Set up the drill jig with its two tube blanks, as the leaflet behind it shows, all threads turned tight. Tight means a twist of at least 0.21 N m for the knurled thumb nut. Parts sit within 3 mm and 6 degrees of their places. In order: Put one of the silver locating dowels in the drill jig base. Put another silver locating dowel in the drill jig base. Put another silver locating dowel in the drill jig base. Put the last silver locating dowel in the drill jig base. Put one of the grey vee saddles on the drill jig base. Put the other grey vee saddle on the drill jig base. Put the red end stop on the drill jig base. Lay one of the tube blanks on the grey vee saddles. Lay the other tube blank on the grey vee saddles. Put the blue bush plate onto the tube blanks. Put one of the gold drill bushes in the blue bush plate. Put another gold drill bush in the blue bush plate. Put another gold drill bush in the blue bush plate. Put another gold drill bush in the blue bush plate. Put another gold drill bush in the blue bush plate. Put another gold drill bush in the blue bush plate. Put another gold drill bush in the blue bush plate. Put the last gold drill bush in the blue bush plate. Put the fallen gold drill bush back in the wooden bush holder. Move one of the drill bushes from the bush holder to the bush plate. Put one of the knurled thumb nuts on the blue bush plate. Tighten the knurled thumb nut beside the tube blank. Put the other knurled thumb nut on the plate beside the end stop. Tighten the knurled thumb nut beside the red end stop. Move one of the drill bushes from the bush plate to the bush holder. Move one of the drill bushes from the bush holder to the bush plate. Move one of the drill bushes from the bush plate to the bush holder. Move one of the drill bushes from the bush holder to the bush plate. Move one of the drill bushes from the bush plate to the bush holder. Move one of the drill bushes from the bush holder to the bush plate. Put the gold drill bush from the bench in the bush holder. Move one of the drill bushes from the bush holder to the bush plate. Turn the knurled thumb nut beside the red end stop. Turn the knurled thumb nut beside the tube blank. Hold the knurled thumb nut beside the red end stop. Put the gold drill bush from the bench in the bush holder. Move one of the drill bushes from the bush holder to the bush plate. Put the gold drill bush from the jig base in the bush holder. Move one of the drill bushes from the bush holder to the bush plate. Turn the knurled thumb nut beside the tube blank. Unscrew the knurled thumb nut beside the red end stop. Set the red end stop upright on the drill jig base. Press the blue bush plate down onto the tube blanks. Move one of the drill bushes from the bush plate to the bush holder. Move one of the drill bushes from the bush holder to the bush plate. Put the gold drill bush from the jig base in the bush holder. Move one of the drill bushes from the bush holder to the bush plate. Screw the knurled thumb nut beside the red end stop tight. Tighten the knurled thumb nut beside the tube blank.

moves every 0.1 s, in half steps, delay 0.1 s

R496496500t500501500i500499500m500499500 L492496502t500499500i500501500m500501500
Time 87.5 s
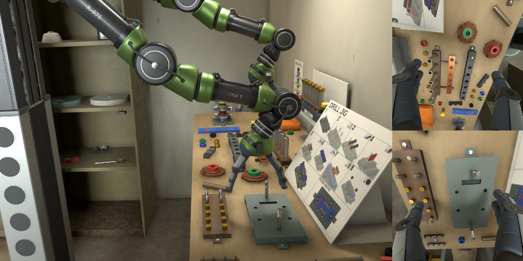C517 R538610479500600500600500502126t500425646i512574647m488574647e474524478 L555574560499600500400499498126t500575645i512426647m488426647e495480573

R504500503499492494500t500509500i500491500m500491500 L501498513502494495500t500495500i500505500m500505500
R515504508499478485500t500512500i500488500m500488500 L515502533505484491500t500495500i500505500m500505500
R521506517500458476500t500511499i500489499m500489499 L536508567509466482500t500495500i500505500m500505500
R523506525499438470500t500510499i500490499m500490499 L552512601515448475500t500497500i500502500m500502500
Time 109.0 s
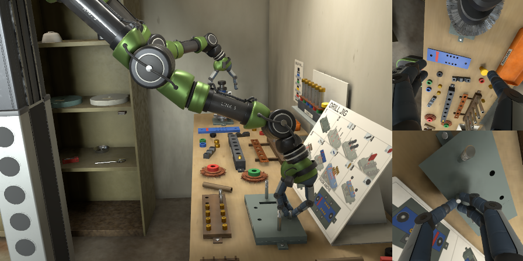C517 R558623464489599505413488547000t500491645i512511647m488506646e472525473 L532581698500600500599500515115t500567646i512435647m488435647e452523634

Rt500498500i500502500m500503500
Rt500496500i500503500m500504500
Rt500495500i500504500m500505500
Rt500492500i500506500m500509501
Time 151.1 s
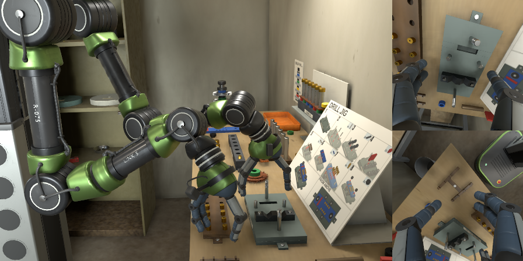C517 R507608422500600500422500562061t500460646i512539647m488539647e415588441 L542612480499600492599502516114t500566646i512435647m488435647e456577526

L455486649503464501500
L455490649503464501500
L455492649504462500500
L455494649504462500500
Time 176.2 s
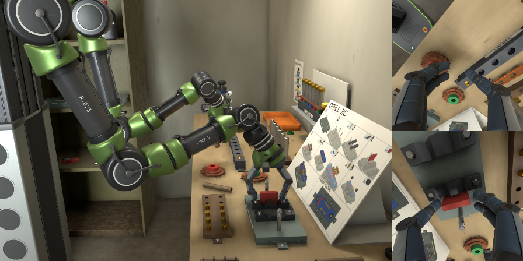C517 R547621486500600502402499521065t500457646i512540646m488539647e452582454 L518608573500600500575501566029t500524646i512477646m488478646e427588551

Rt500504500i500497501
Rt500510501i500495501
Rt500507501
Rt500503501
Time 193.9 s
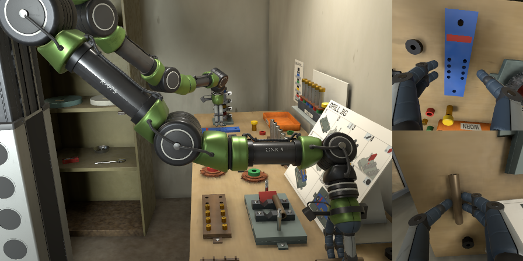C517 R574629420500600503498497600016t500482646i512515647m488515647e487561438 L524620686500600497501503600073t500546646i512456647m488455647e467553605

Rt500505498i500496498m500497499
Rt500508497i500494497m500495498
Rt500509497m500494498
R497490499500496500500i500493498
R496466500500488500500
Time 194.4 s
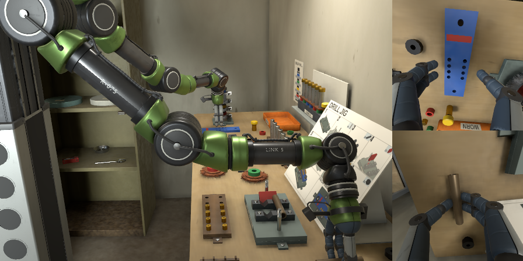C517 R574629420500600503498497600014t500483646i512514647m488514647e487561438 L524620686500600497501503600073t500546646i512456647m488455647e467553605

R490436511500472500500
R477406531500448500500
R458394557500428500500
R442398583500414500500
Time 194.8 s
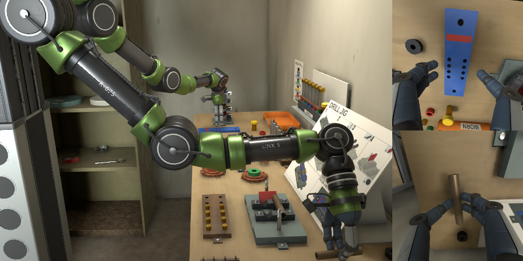C517 R573622422500600503486497599014t500483646i512514647m488514647e484564439 L524620686500600497501503600073t500546646i512456647m488455647e467553605

R427414603500408500500
R419436615500404500500
R417454623500404500500
R414472627500404500500
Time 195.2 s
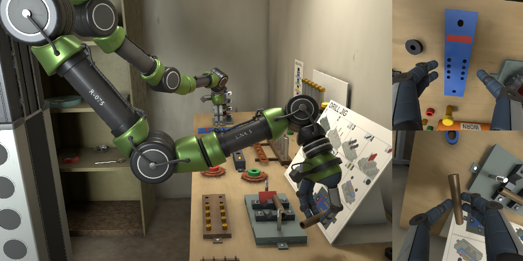C517 R564608436499600502443498582014t500483646i512514647m488514647e471574444 L524620686500600497501503600073t500546646i512456647m488455647e467553605

R415488629500406500500
R416508626500408500500
R423526614500412500500
R436546594503420501500
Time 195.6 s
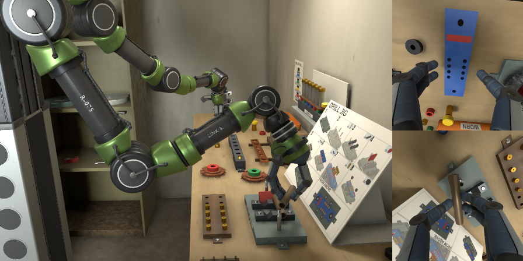C517 R551605456498600500410498544014t500483646i512514647m488514647e457581447 L524620686500600497501503600073t500546646i512456647m488455647e467553605

R453556569503434501500
R470556540503452501500
R483548521502470499500
hold
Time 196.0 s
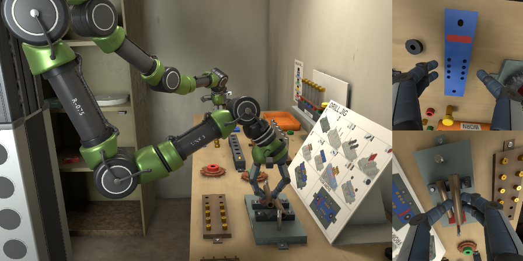C517 R543613469498600500400498507014t500483646i512514647m488514647e448584448 L524620686500600497501503600073t500546646i512455647m488455647e467553605

hold
R497504499
hold
hold
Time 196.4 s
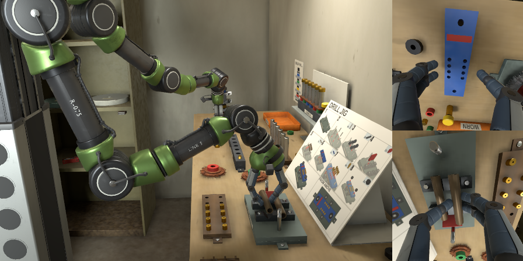C517 R542617471498600500400498501014t500483646i512514647m488514647e446585447 L524620686500600497501503600073t500546646i512456647m488455647e467553605

hold
R498510496500502500500
R498520496500504500500
R498524496
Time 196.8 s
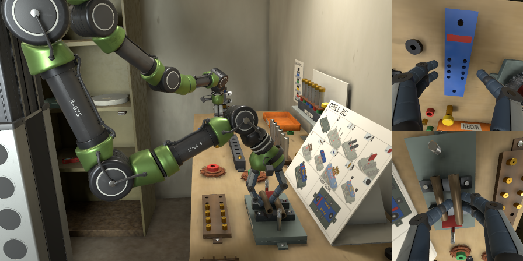C517 R542618470498600500400498501014t500483646i512514647m488514647e446585447 L524620686500600497501503600073t500546646i512455647m488455647e467553605

R499520498
R499512498
R497506499
hold
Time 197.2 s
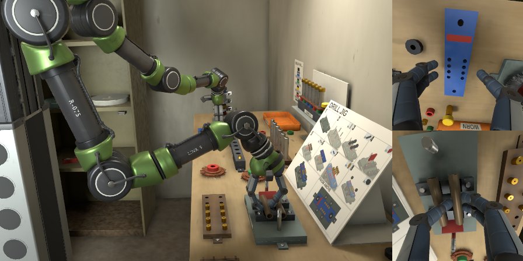C517 R542621470498600500400498502014t500483645i512514647m488514647e445585447 L524620686500600497501503600073t500546646i512455647m488455647e467553605

hold
hold
Rt500505498i500494497m500495498 L496494497502500499500
R498496496t500502499i500498499m500498499 L496490495
R498478496t500499500i500501500m500501500
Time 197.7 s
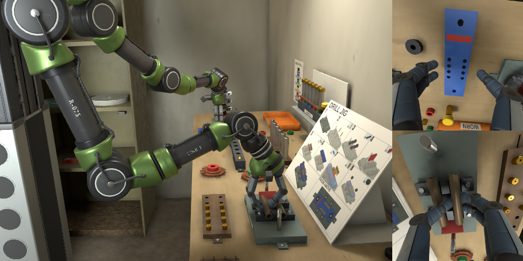C517 R542621470498600500400498503014t500483645i512514647m488514647e445585447 L524620686500600498501502600073t500546646i512456647m488455647e467553605

R495456494500502500500t500498500i500502500m500502500 L497492495
R485438478500512500500t500497500i500503500m500503500
R468432455500522500500t500497500i500506500m500505500
R448442427500532500500i500505500m500504500
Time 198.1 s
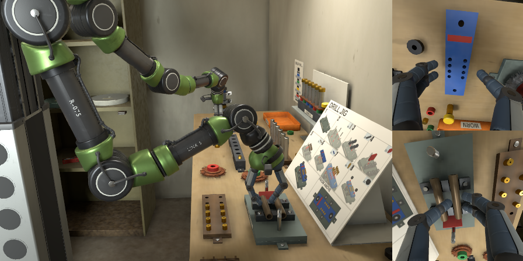C517 R541615469498600500400498505019t500480646i512516647m488517647e445585447 L524619686501600498501502600073t500546646i512455647m488455647e466554604

R431456404500538500500
R419470390499542498500i500501500
R415480385499542498500
R414488383499544498500
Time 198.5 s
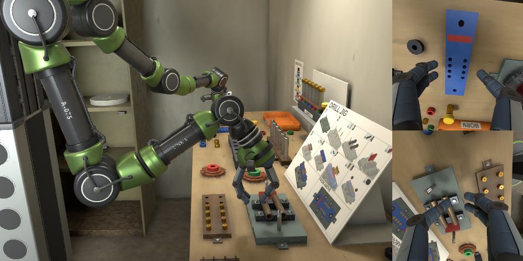C517 R531608455499600501403499525024t500479646i512520647m488520647e439586444 L524619685501600498501502600073t500546646i512455647m488455647e466554604

R414494383500544500500
R417498384498542501500
R420502392498540501500
R430504403497536499500
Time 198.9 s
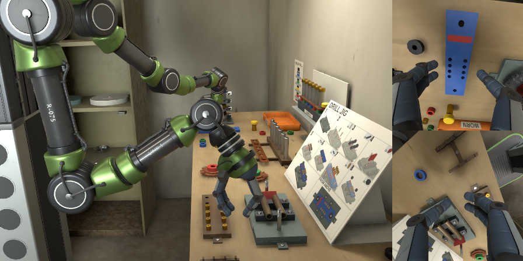C517 R519607438500600501411499546024t500479646i512520647m488520647e426588440 L524619686501600498501502600073t500546646i512455647m488455647e466554605

R438504416497530499500
R451504434497524499500
R464502451498518501500
hold
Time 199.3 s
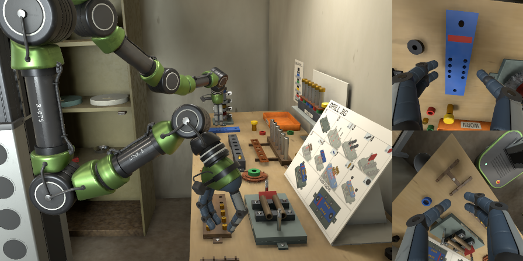C517 R509608426500600500420500560024t500479646i512520647m488520647e417588440 L524619685501600498501502600073t500546646i512455647m488455647e466554605

R488500484
R494500492500502500500
hold
hold
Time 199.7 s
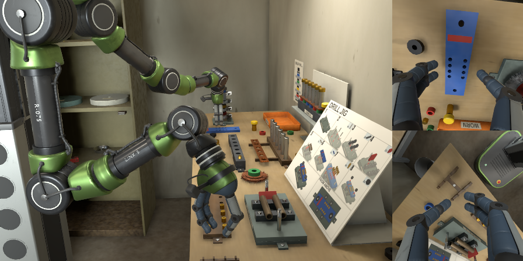C517 R507608423500600500422500563024t500479646i512520647m488520647e415588440 L524619686501600498501502600073t500546646i512455647m488455647e466554605

hold
Rt500501500i500499500 L498512496
Rt500504499i500496499m500497499 L499528494
Rt500502500i500498500m500498500 L499542494501500502500
Rt500503499i500497499m500497499 L500546496
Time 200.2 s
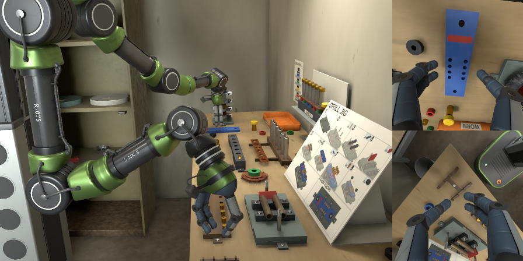C517 R507608423500600500422500563022t500480645i512519647m488520646e415588440 L524621685501600498501502600073t500546646i512455647m488455647e466554605

Rt500500501i500499500m500499500 L498542496
Ri500501500 L498534496
Rt500499500i500501500 L496520497
hold
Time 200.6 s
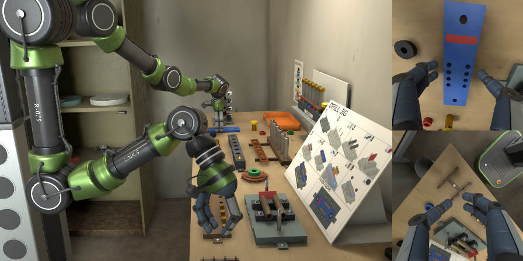C517 R507608423500600500422500563019t500481646i512517647m488518646e415588440 L524628685500600498501502600073t500546646i512455647m488455647e468552606

L497502499
hold
hold
hold
